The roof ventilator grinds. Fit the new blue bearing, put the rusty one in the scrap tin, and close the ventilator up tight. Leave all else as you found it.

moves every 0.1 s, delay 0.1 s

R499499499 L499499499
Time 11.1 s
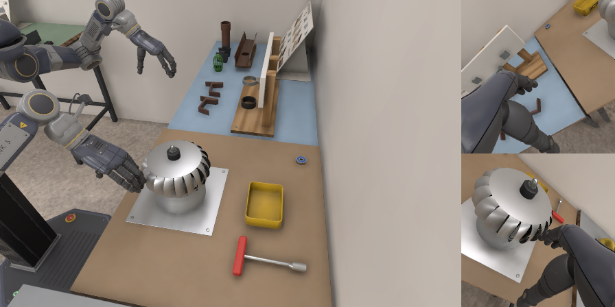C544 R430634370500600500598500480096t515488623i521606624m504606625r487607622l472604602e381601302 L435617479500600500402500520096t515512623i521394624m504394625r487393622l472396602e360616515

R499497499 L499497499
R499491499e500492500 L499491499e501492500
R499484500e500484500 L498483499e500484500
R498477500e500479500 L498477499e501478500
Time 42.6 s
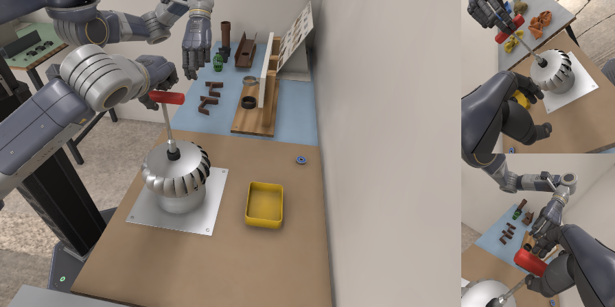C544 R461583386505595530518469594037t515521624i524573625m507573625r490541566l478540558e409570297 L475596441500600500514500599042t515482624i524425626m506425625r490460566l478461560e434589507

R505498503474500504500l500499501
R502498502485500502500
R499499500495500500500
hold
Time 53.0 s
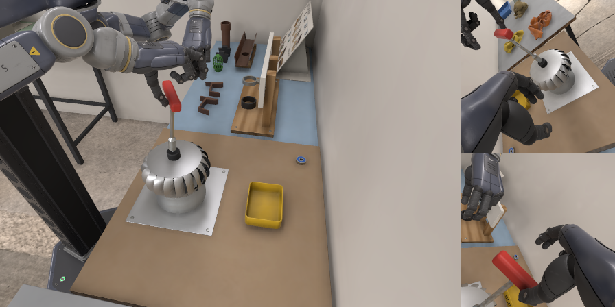C544 R475577385531593521576463554082t515497624i524594625m506594625r490540566l478539560e401551292 L475596441500600500514500599042t515482624i524425626m506425625r490460566l478461560e434589507

Rt499502500
R499499499t499503501
hold
hold
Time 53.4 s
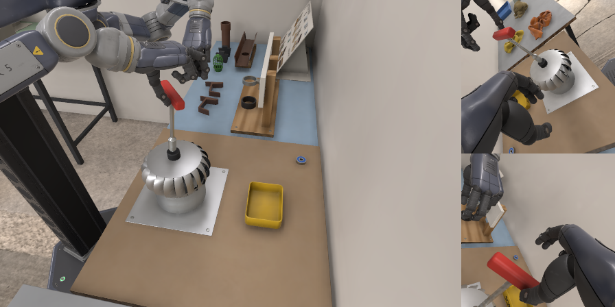C544 R476577385531593521576463554081t515498624i524594625m506594625r490540566l478539560e401551292 L475596441500600500514500599042t515482624i524425626m506425625r490460566l478461560e434589507

hold
hold
R498495500t500499500i500495500m500495500
R498491500i500488500m500488500
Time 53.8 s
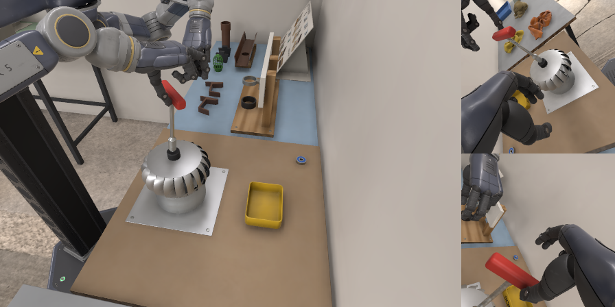C544 R476577385531593521576463554080t514499625i524594625m506594625r490540566l478539560e401550292 L475596441500600500514500599042t515482624i524425626m506425625r490460566l478461560e434589507

R496486500499500502500t501499500m500488501
R494484501497500505500t501499500i500489500m500488500
R489490502493500509500t501505500i500499500m500499500
R484497503490500513500t501524500i499492499m500493498r500500498l501501498
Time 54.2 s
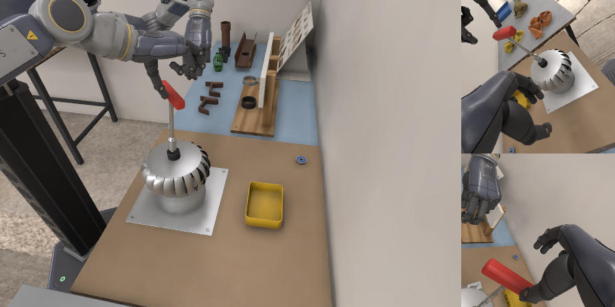C544 R474572385526595518578469555067t515498625i524581626m506580625r490540566l478539560e403545295 L475596441500600500514500599042t515482624i524425626m506425625r490460566l478461560e434589507

R482501504489500515500t500505500i500496500m500496500r500500501l501500500e514491518
R482503504489500515500t500508499r500500501e518500519
R486503502492500511500t500502499i500498500r500500501l500500501e515503515
R491502500495500507500t501525496i499489498m500491497r500500498l500501499e509503509
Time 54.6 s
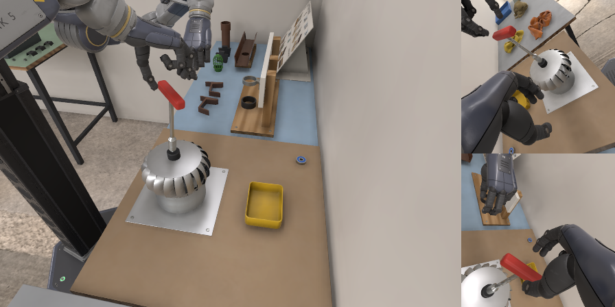C544 R467573386504600503582495558051t515510625i524576625m506576625r490540566l479539559e409543302 L475596441500600500514500599042t515482624i524425626m506425625r490460566l478461560e434589507

Rt499502500i501500500m500501500r499500500l500501500
R497500500t500505500i500499500m500499500
Rt499493501i501506501m500505502r500500501l500499501
hold
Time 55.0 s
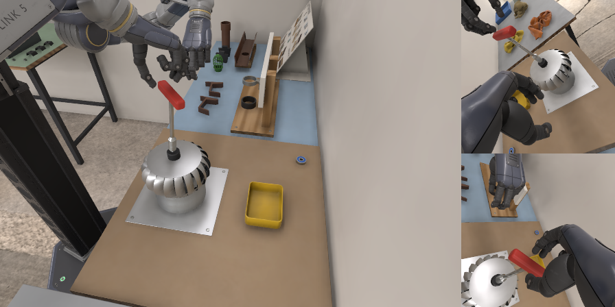C544 R465573386500600500582500558039t515520624i524573625m506574625r490540566l479540559e410544303 L475596441500600500514500599042t515482624i524425626m506425625r490460566l478461560e435589507

hold
Ri500501500
R499500499
hold
R499500499
hold
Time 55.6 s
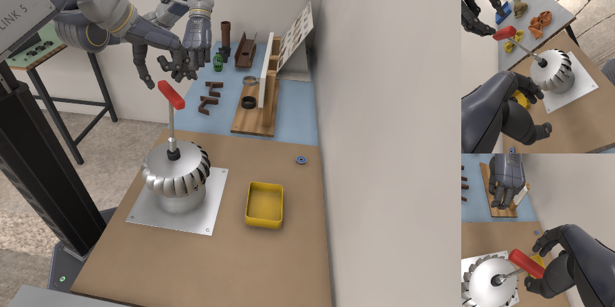C544 R465573386500600500582500558043t515518624i524576625m506576625r490540566l479539560e410544303 L475596441500600500514500599042t515482624i524425626m506425625r490460566l478461560e434589507

hold
R500499500500500502500
R502499500499501503500
R505500499499501506500
R506499499499501507500
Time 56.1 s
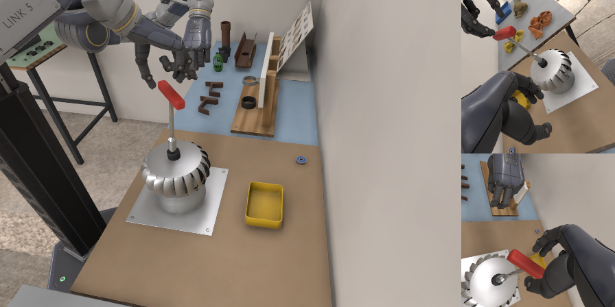C544 R467573386495600499582505557043t515518624i524576625m506576625r490540566l479539560e412543305 L475596441500600500514500599042t515482624i524425626m506425625r490460566l478461560e434589507

R505499499500501506500
R503499500500501504500
hold
hold
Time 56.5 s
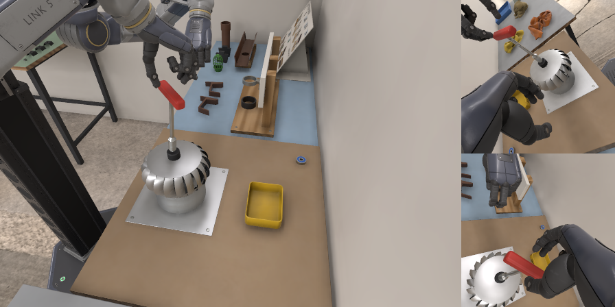C544 R469573386488599499582510556043t515518624i524576625m506576625r490540566l479539560e414544308 L475596441500600500514500599042t515482624i524425626m506425625r490460566l478461560e434589507

R498500499500500500500
hold
Rt500504500i500496500m500495500
R499503499t500505500i500495500
R499507499t500505500i500495500m500495500
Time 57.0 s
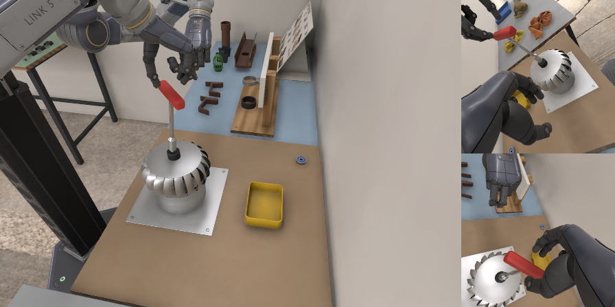C544 R469574386488599499582511556040t515519624i524574625m506574626r490540566l479539560e414544308 L475596441500600500514500599042t515482624i524425626m506425625r490460566l478461560e434589507

R498512499t500504500i500495500m500495500
R498516499t500504500i500495500m500495500
R498514499i500495500m500495500
R498509500t500504500i500495500m500494500
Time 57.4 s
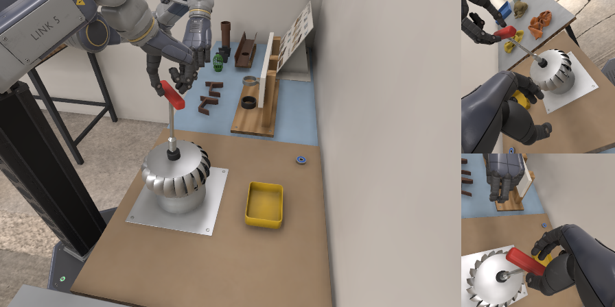C544 R468580386488599499582511556027t515525624i524567625m506567626r490540566l479539560e414547306 L475596441500600500514500599042t515482624i524425626m506425625r490460566l478461560e434589507

R499504500t500504500i500495500m500495500
Rt500504500i500495500m500494500
R498500499t500501500i500495500m500494500
Rt500499500i500495500m500499500
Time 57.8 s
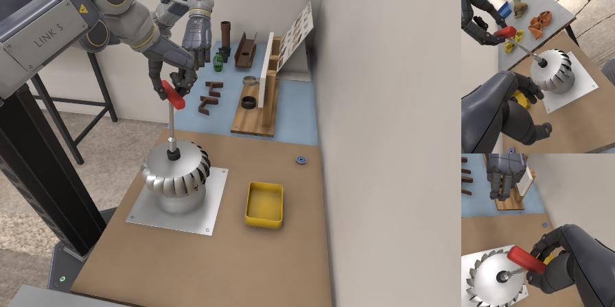C544 R469581386488599499582511556020t515527625i524562625m506562626r490540566l479539560e414548306 L475596441500600500514500599042t515482624i524425626m506425625r490460566l478461560e434589507

Rt500506498i499498499m500497498
Rt501518495i499495498m500494497r500500498l500501498
Rt502527491i498492496m499490495r500500497l501500497
Rt503527491i498489496m499488495
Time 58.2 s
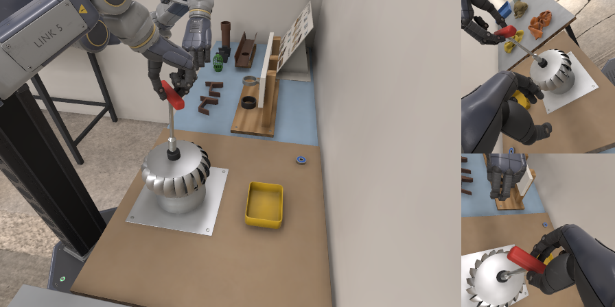C544 R468581386488599499582511556017t515529624i524561625m506561625r490540564l479539558e414548306 L475596441500600500514500599042t515482624i524425626m506425625r490460566l478461560e434589507

Ri498488496m499487494r500500497l501501497
Rr500500497l501500497
R497499500500500499500 L498499499
R489495499500500493500r500500497l500500498e491493491 L497499495500502500500
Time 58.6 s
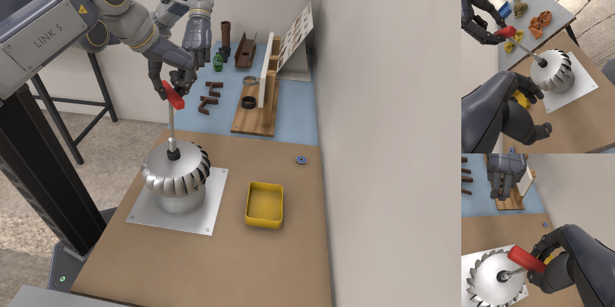C544 R468581386488599499582510556017t515529624i524561625m506561625r490540561l480539555e414548306 L474596441500600500514500599042t515482624i524425626m506425625r490460566l478461560e434589507

R481491498501500488500e484489484 L496499488500505500500
R484488498501500491500r500501497l500500498e489492489 L494500477500510500500e513487498
R492485499e497495498 L492500467500514500500e521483494
R496482498l500501498 L491501459500517499500e532487484
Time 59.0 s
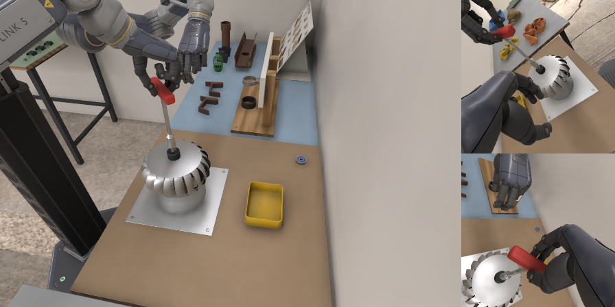C544 R463577385500600500583500556017t515529624i524561625m506561625r491541558l479539553e409544302 L472596431499600500527500596042t515482624i524425626m506425625r490460566l478461560e440584505

R495480494r499501498e499500500 L490501453500520499500e539493475
R486482484e495507491 L489501451500522500500e542494468
R476486474 L488502450500522500500e541493464
R469491466t502525491r500502499l500501499 L488504450500522500500e539494459
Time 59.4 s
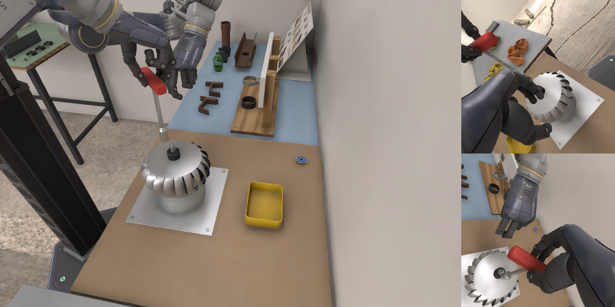C544 R458570379500600500583500556017t515529624i524561625m506561625r490542556l479541551e405546297 L468597411500600500557500582042t515482624i524425626m506425625r490460566l478461560e458581491

R464496462500501500500 L488505451499523500500e536496454
R464499461 L489509454499524500500e531498452
R464501462 L490513458500523499500
R464503462 L493516469500520499500
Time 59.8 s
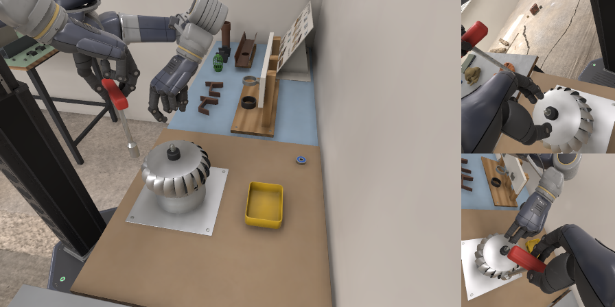C544 R443569363501600500584500555017t515529624i524561625m506561625r490543556l478541551e390551284 L464602390500600500582500558042t515482624i524425626m506425625r490460566l478461560e472579470

R464505462 L495517482499515500500
R464505462500501501500e452519479 L497516493499508500500
R465504463e449517483 L498512499
R468503467e457520489 L499506501
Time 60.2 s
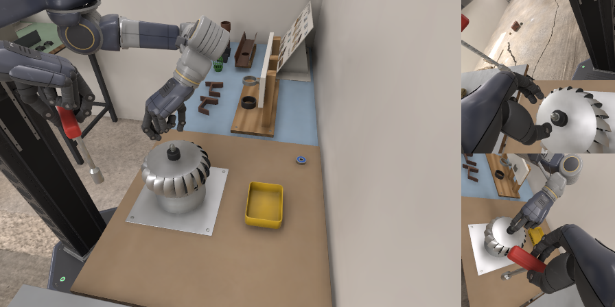C544 R427571346500600500584500554017t515529624i524561625m506561625r490543556l478541551e369560275 L462608385500600500589500545042t515482624i524425626m506425625r490460566l478461560e473583464

R472503472e467522494
R481503480e477516497
R489501488
R495500495
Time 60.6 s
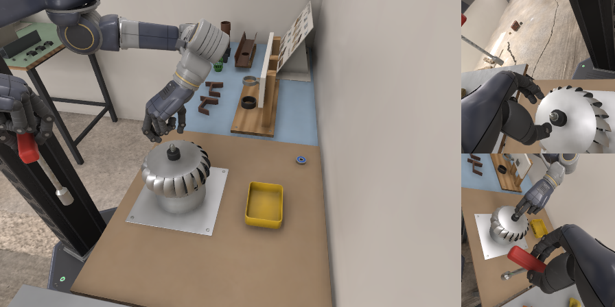C544 R419572337500600500584500554017t515529624i524561625m506561625r490543556l478541551e359567274 L462609385500600500589500545042t515482624i524425626m506425625r490460566l478461560e473583464

hold
R499499501
hold
hold
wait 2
